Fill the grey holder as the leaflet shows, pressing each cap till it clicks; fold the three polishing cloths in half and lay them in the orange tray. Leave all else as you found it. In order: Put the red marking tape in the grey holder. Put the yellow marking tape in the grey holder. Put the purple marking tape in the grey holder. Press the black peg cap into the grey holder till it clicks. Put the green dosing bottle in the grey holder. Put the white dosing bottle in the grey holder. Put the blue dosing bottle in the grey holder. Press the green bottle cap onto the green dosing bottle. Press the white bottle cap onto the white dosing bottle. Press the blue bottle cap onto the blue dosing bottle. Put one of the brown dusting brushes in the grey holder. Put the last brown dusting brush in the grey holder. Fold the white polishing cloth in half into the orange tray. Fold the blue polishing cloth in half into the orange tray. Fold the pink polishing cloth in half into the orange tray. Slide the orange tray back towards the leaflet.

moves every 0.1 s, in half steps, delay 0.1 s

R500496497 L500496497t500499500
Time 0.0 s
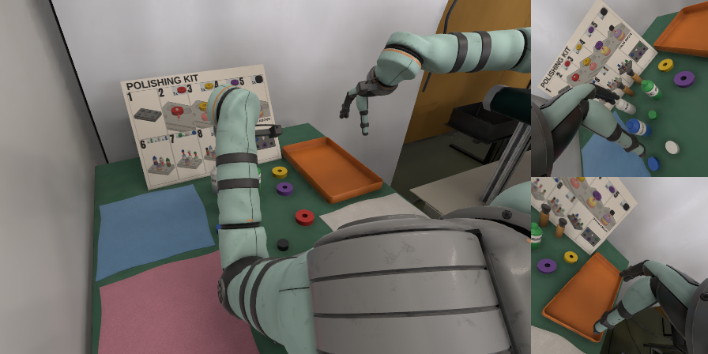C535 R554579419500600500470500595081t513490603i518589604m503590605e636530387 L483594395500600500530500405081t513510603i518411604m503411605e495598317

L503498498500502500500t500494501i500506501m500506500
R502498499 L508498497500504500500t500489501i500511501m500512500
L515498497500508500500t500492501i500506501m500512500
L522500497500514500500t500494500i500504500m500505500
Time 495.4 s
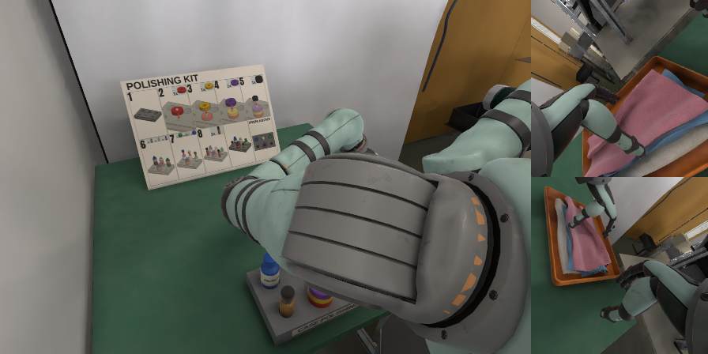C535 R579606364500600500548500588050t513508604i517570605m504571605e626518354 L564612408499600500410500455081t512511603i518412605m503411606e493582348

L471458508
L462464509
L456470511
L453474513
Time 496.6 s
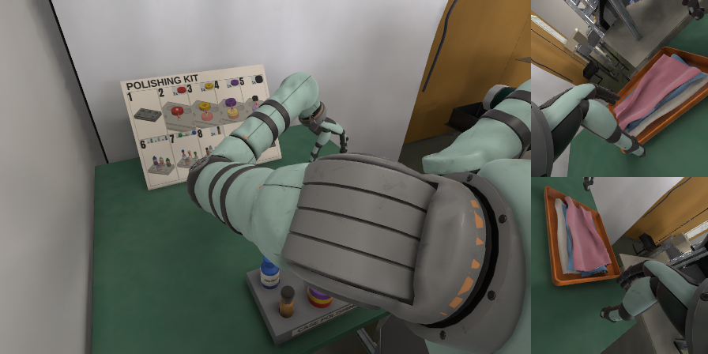C535 R579606364500600500548500588050t513508604i517570605m504571605e626518354 L539599416500600500410500455081t512511603i518412605m503411606e480572348

L487490502
L490492500
L494494499
hold
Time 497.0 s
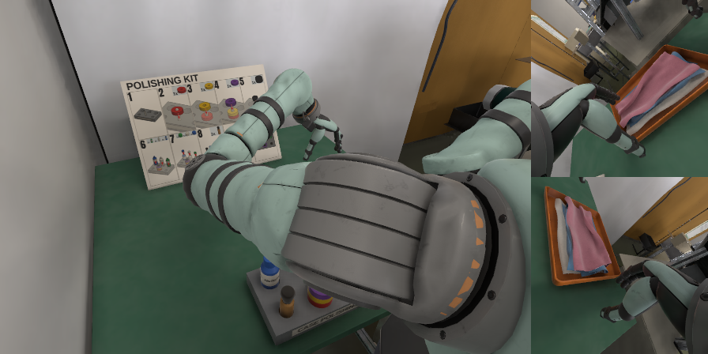C535 R579606364500600500548500588050t513508604i517570605m504571605e626518354 L537598416499600500410499456081t512511603i518412605m503411606e479571348

hold
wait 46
R500498497 L498496497500498500500
R500500497 L492494496500496500500
R502504499 L487490495500494500500
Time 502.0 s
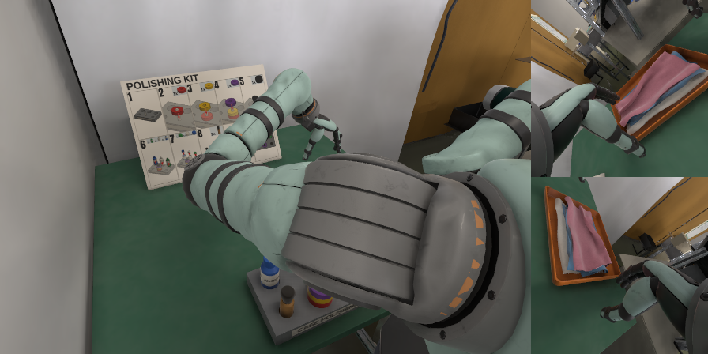C535 R578606364500600500548500588050t513508604i517570605m504571605e626518354 L536598416499600500411499454081t512511603i518412605m503411606e478571347

R502506499 L480486492500492500500
R502510499 L471484491500488500500
R502514499500498500500 L466482490500484500500
R502516499 L458480488500482500500
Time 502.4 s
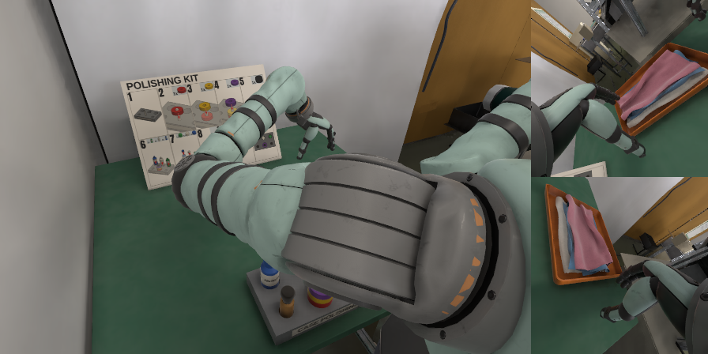C535 R578608364500600500548500588050t513508604i517570605m504571605e625520354 L531596415500600500415500448081t512511603i518412605m503411606e473569344

R500518497 L451478486500480500500
R500520497 L448474485500478500500e468490471
R502520499 L445474485500478500500
R502520499 L445476485500478500500
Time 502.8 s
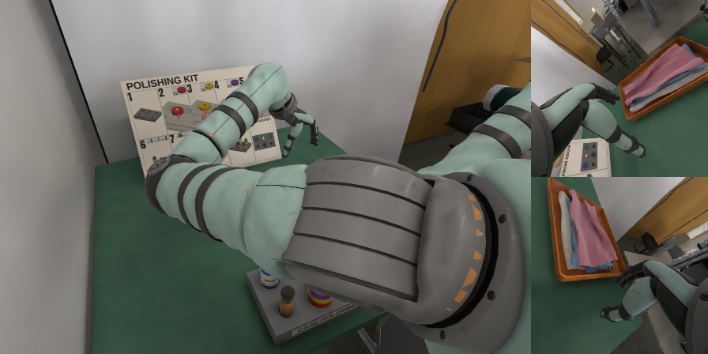C535 R578614365500600500547500588050t513508604i517570605m504571605e624524355 L518590412500600500426500433081t512511603i518412605m503411606e465566337

R502522499 L448476485500478500500
R502522499498500501500 L448474485500478500500
R502520499 L447474484498478501500
R502520499 L445476485498476501500
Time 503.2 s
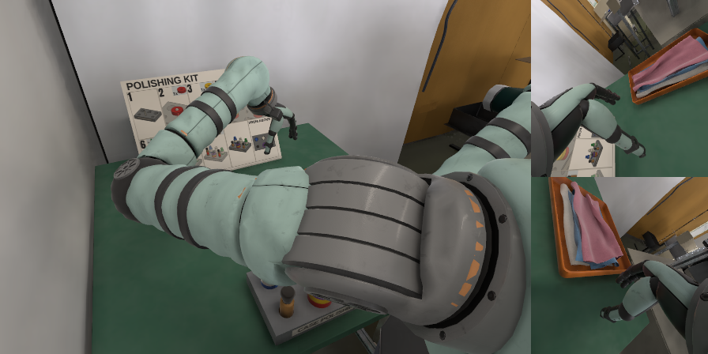C535 R578619365500600499547501588050t513508604i517570605m504571605e623528355 L507586409500600501437501422081t512511603i518412605m503411606e457561329

R500520497 L446476486500476500500
R500520497 L451476486500480500500
R502518499 L456478487500482500500
L474484491500488500500
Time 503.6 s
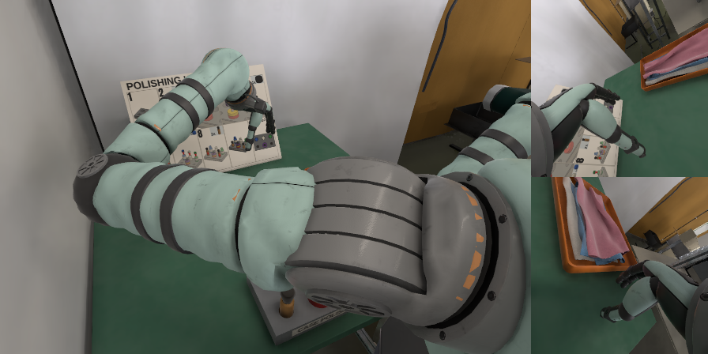C535 R578624365500600499547501588050t513508604i517570605m504571605e622532355 L495582407501600500451500413081t512511603i518412605m503411606e452555322

R503500498
hold
hold
hold
